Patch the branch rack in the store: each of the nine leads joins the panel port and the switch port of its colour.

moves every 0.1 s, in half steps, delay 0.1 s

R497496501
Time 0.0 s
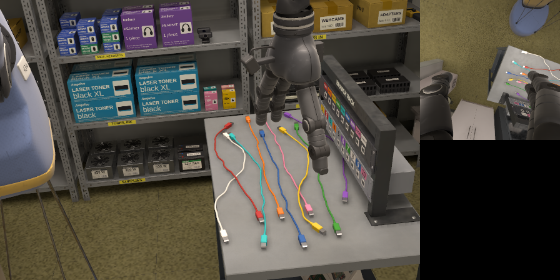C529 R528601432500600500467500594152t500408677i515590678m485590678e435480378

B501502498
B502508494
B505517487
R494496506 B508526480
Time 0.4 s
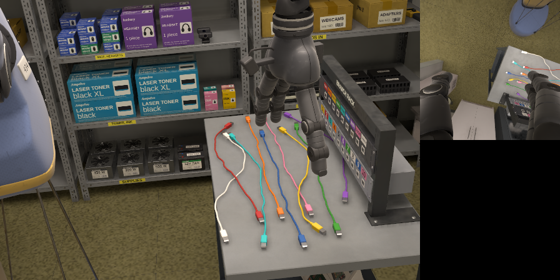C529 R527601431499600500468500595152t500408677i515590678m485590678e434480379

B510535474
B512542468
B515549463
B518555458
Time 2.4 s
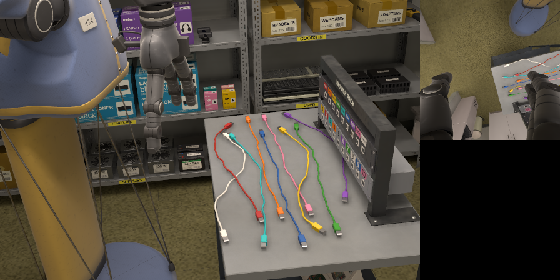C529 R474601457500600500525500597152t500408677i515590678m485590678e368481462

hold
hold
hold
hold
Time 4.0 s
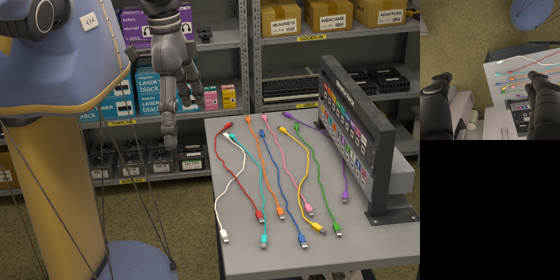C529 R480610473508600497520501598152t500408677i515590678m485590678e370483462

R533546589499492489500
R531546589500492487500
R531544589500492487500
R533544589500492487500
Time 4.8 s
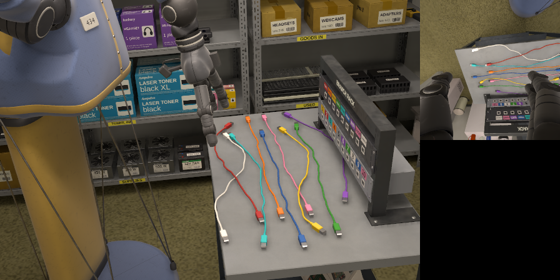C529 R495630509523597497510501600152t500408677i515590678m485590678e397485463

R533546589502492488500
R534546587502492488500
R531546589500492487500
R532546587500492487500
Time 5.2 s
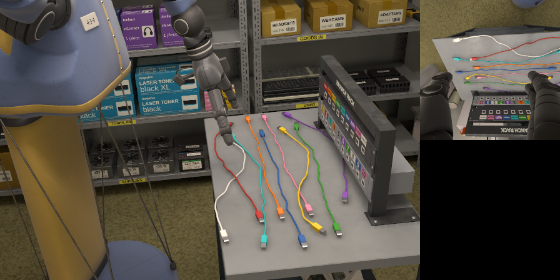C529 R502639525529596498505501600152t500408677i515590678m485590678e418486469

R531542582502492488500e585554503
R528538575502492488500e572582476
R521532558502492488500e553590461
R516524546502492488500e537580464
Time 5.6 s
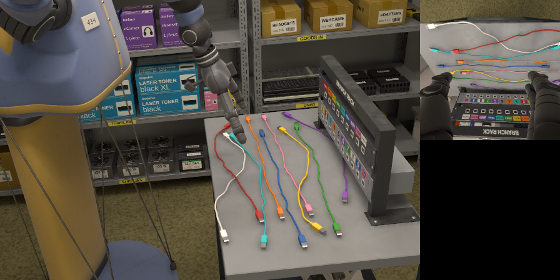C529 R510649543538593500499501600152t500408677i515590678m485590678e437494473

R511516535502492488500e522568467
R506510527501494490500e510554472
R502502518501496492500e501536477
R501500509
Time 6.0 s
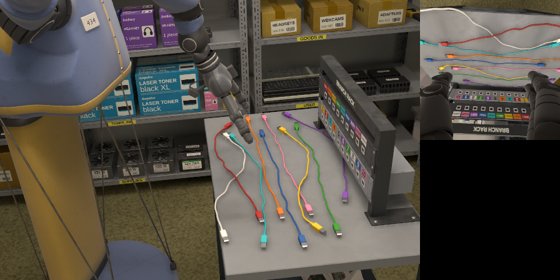C529 R512653549544590502495500600152t500408677i515590678m485590678e444506468

R501498504
hold
hold
hold
hold
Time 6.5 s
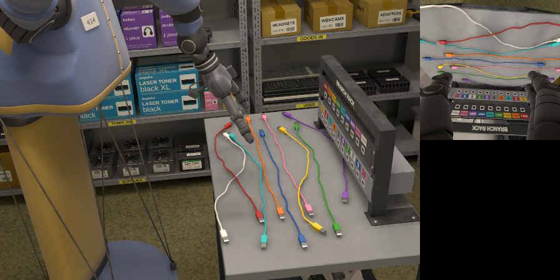C529 R513653550545589503494500600152t500408677i515590678m485590678e445508467

hold
R498496506
R498494506
hold
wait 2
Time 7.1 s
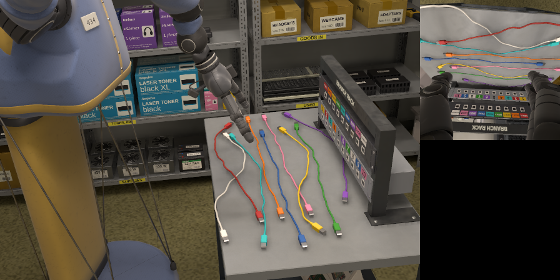C529 R513652550545589503494500600152t500408677i515590678m485590678e445508467

hold
R497498501
hold
R498496499
R499494497498500499500
R498494493
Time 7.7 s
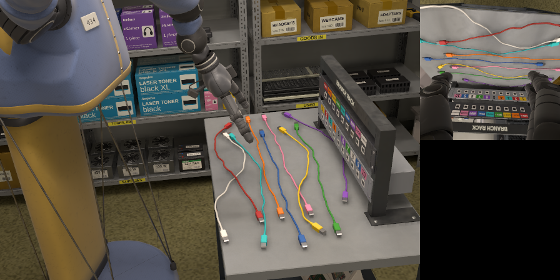C529 R512652550545589503494500600152t500408677i515590678m485590678e444508467

R498494493
R499494491498502499500
R498492489
R498492487496502499500e484494490
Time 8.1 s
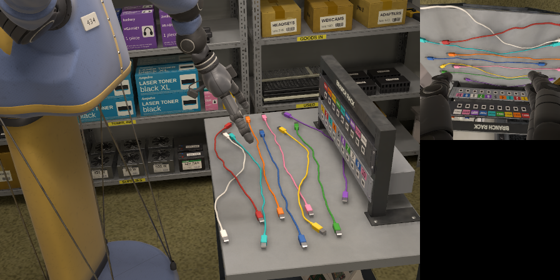C529 R512652547545589502494501600152t500408677i515590678m485590678e443507466

R497492484e484494492
R497492484496502499500
R498490482
R499490478498502499500
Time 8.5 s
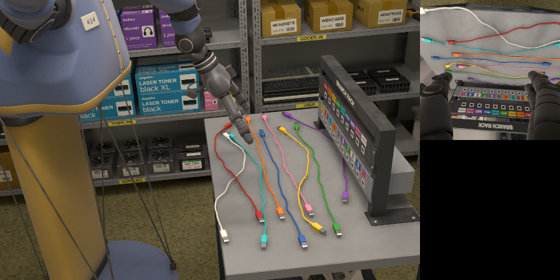C529 R512651544546589500495502600152t500408677i515590678m485590678e440505466

R498488476496504501500e478494490
R496488475e479488495
R497486478496504499500e475490492
R496486473496504499500e472494489
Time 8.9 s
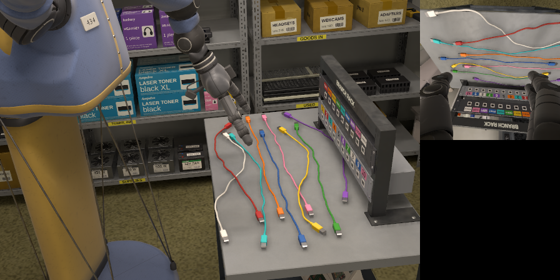C529 R512649539546589497497505600152t500408677i515590678m485590678e436503465

R495486471496504501500e472494489
R496484469496504499500e470492490
R494486468496504499500
R492486468494504498500
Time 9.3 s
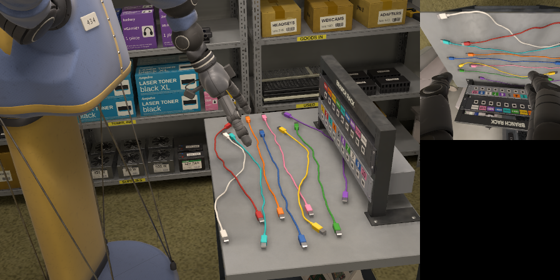C529 R511646532546588494500507600152t500408677i515590678m485590678e431501464

R493482466494504500500e468492489
R491482465496504501500e467490493
R491482465496506501500e464492488
R489482463496506499500e464494488
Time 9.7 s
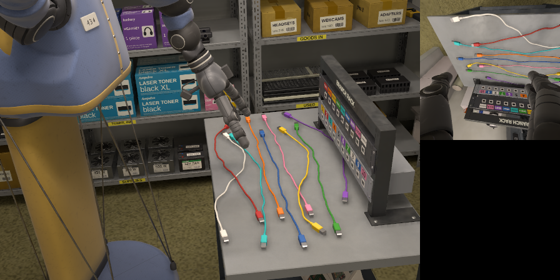C529 R510643524546588490503510599152t500408677i515590678m485590678e424498462

R489482463496506499500e462494487
R487482462496506499500e460494487
R487482462496506501500e460496488
R486480459494506500500e460496488
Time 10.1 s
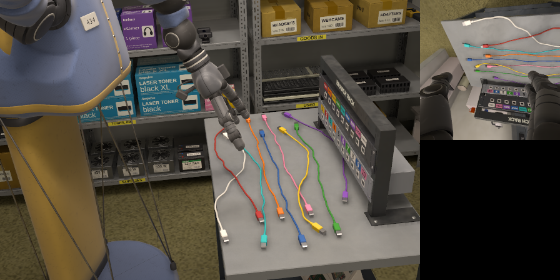C529 R508640515546587486507512599152t500408677i515590678m485590678e417496461

R486480459e457496490
R484480461496506499500
R482482460496506499500
R480482459496506501500e456500487
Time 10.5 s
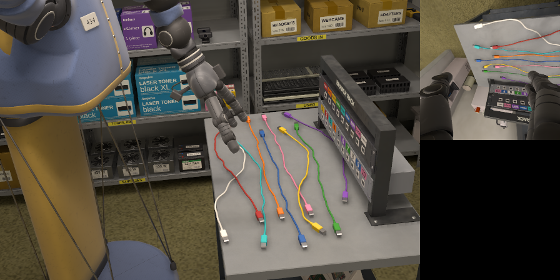C529 R505637507546587483510514598152t500408677i515590678m485590678e408494459

R480482459497506501500e454496491
R479480461497508501500e454498491
R477482461496508499500e451502488
R477482461496508499500e451504488
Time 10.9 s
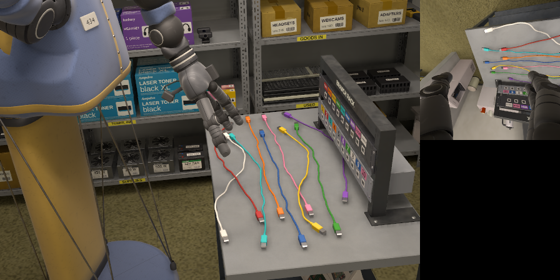C529 R501634497545587479515516598152t500408677i515590678m485590678e398493457

R475484460497506501500e449506487
R475486462497506501500e449508487
R474486464498508499500e449508487
R472486465498508499500e448510487
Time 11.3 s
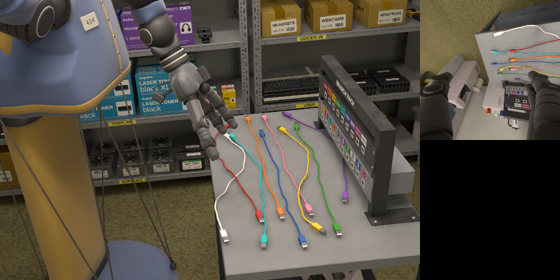C529 R497631489544586476519517597152t500408677i515590678m485590678e388493456

R472486465500506500500e446510490
R471488467500506500500
R471490467500506500500
R470492469499506502500
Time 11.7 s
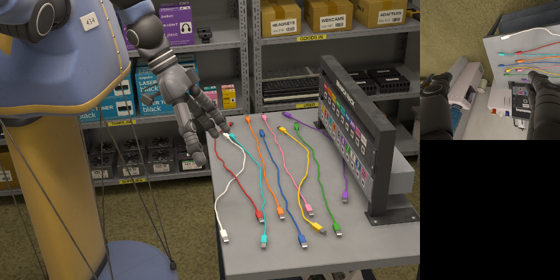C529 R490629480543586474524517596152t500408677i515590678m485590678e377494454

R470492471501506503500e453516490
R469494473502508501500e450516492
R470494475e449522489
R469498479502506501500
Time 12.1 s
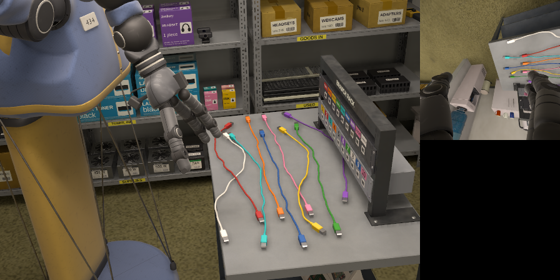C529 R484628473542587473528516595152t500408677i515590678m485590678e366497453

R469498479504506501500
R471500480
R472502482504504501500
R471504486504504501500
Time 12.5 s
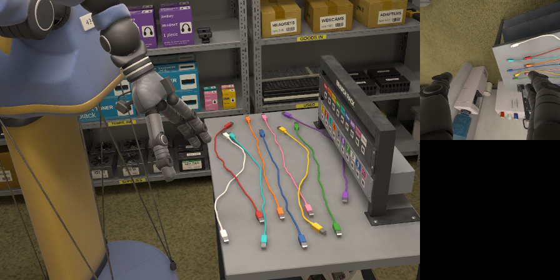C529 R478628468541587474531514594152t500408677i515590678m485590678e356501451

R472506489504504499500
R473506491504504499500e453540488
R473508491504504501500e458544486
R475510494506502502500e460542488
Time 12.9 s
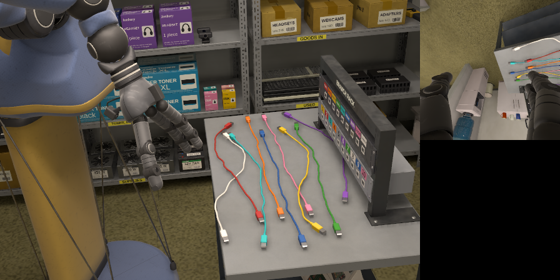C529 R472630465540588476533511594152t500408677i515590678m485590678e347507449

R478510497506502500500e459540490
R480512502506502500500e462546487
R480514504506500502500e467548487
R482514504506500502500e468548487
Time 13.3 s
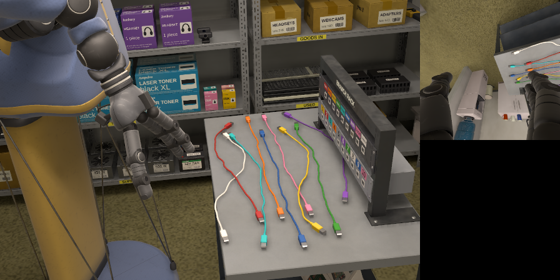C529 R468632464540589479535507594152t500408677i515590678m485590678e339515447

R485514506506500500500e470546490
R486516510508498501500e473546491
R487516513508498501500e473544491
R489516513508498501500e475544492
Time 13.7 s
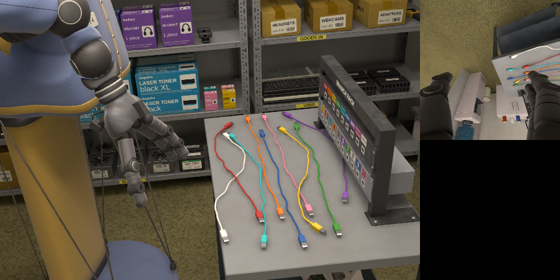C529 R465636465540590483534502594152t500408677i515590678m485590678e333525445

R490518516506496500500e479544493
R494518519506496500500e482544492
R495516521508496501500e488546492
R497516522508496501500e490544492
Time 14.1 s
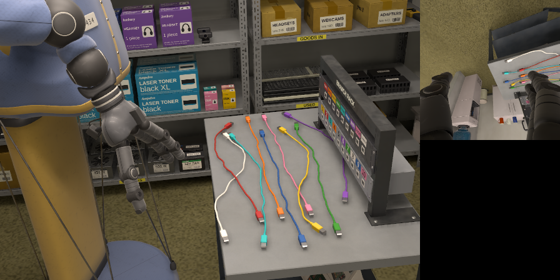C529 R463641468540591490532496595152t500408677i515590678m485590678e329534443

R499518523508494501500e490542492
R500516525508494501500e492540493
R503514528508494501500e496538492
R505516529506492500500e496538492
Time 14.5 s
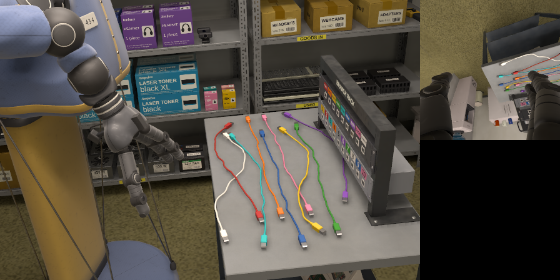C529 R462645472540592498528490596152t500408677i515590678m485590678e328544441

R506516532506492500500e501538492
R506514532506492500500e503538492
R506512532506490500500e504532495
R508512532506490500500e506534494
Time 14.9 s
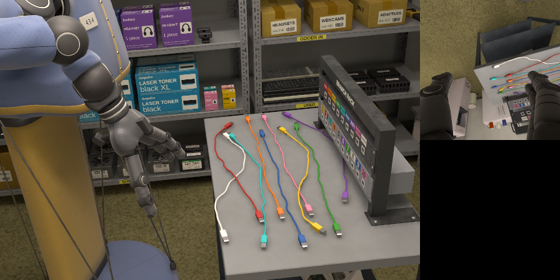C529 R464649478540591504523486596152t500408677i515590678m485590678e329553438

R509510535506490500500e509534492
R511508535506490500500e509530492
R511510537506488500500e515530494
R511508537506488500500e516528495
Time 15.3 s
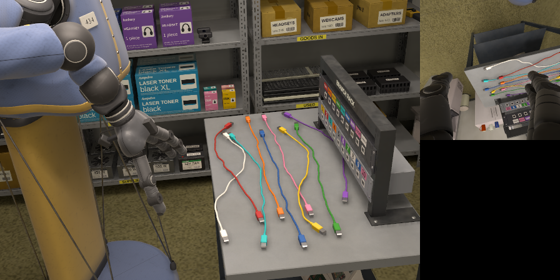C529 R466651485540591511515481597152t500408677i515590678m485590678e332561436

R511504537506488500500e516524495
R511506537504488501500e520524492
R513504536504488501500e522520492
R513504538504488501500e522518492
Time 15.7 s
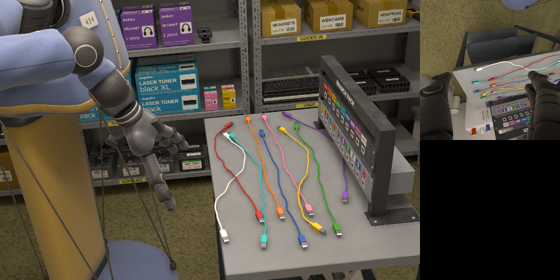C529 R469653492538591518507477597152t500408677i515590678m485590678e337568434

R511502535504488499500e522518492
R513500536503486499500
R513498538503486499500
R510502539502486501500
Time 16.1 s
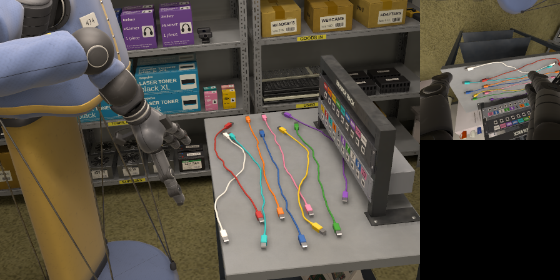C529 R472654499536590524498475597152t500408677i515590678m485590678e343572433

R509498535502486501500
R512498534502486501500
R511496531500486500500
R509496530499486502500
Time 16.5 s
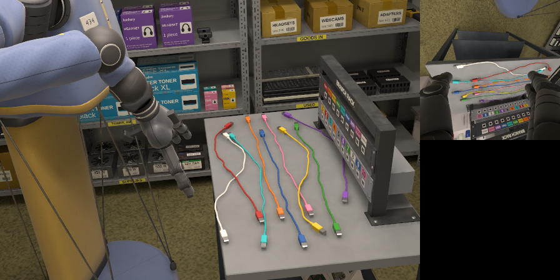C529 R474655506533590529488474596152t500408677i515590678m485590678e351575431

R508494532499486502500
R509494530499486502500
R508494528497486501500
R506494525497488501500
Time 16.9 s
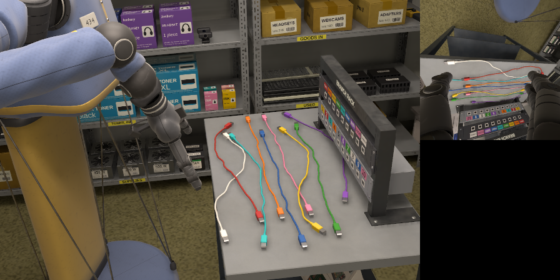C529 R476654512529590532479474594152t500408677i515590678m485590678e359578430

R506494525498488499500
R505492523497486501500
R505490523497486501500e525478496
R504492520497488501500
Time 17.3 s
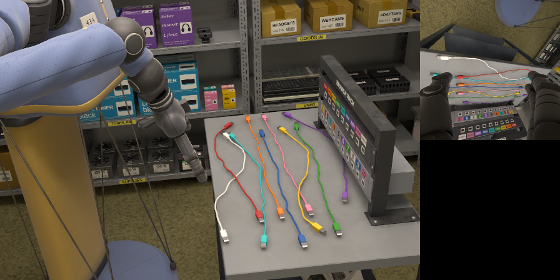C529 R478654516526591533470475592152t500408677i515590678m485590678e366581430

R504490520496486501500
R503490522495486503500e528458497
R502490518495488503500
R501490515495488503500
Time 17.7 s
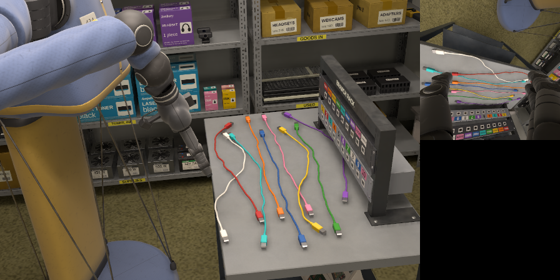C529 R479652519523592533463477590152t500408677i515590678m485590678e373576429

R499492515495486503500
R501492511495488503500e518460502
R501490509493490502500e518436502
R501484509493490502500e521432505
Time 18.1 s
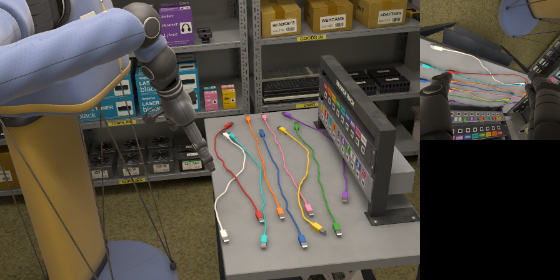C529 R479652522518593532456479587152t500408677i515590678m485590678e379572429

R499480508491488501500e521438505
R498482506491486503500e522450503
R499486504492488504500e521464505
R499488502493490502500e515470505
